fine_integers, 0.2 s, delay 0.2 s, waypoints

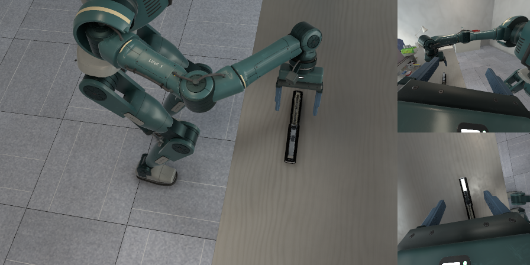R 569 -268 160, -1 -42 -91, -100 2 0, 90. L 441 82 333, -21 -98 -7, -93 22 -31, 110. Camera 569 -1013 1270, -19 48 -85, 97 20 -10
56907,-26768,15975,19558,-20042,4374,9015,44085,8196,33270,8995,-15606,12458,11000

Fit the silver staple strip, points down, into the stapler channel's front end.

56925,-26518,16266,19598,-20048,4318,9015,44065,8184,33229,8997,-15611,12461,11000
